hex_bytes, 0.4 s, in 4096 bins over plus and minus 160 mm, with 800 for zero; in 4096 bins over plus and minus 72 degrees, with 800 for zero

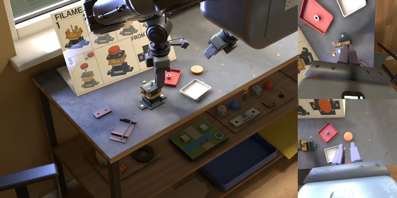R 198 1023 1424, -36 84 40, 74 0 67, 22. L 16 1058 1308, 0 100 0, 21 0 -98, 7. Base. Camera 1148, -1 66 76, 100 2 0

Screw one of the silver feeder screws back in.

800800800800800800C508008068017FD80198CC3E800800800
